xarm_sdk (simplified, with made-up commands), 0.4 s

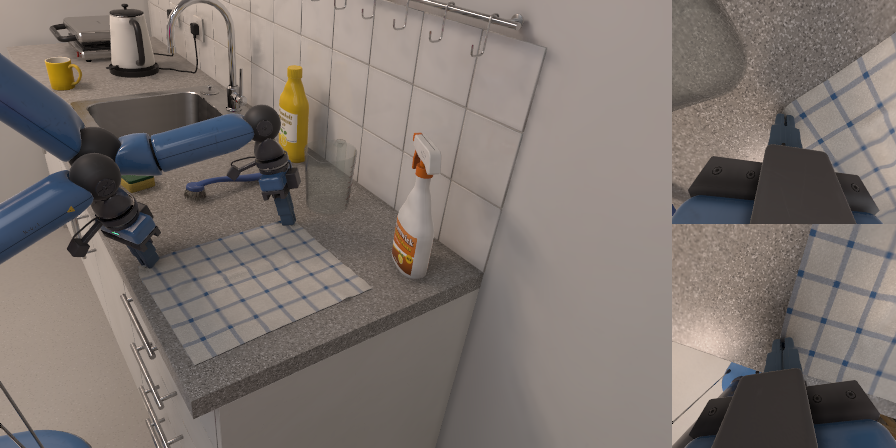R 411 262 17, 10 34 -94, 96 -28 0, 5. L 629 482 17, 26 1 -97, 3 -100 0, 2. Camera 878 -470 631, -12 84 -53, 98 19 7
right.set_servo_cartesian([410.8, 262.3, 17.4, 179.8, -20.5, 73.9])
right.set_gripper_position(44)
left.set_servo_cartesian([628.6, 482.2, 16.5, 179.8, -15.1, 2.0])
left.set_gripper_position(16)

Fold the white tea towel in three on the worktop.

right.set_servo_cartesian([413.9, 262.0, 13.1, 180.1, -20.1, 73.8])
right.set_gripper_position(0)
left.set_servo_cartesian([629.2, 482.5, 13.1, 179.7, -14.9, 2.1])
left.set_gripper_position(0)
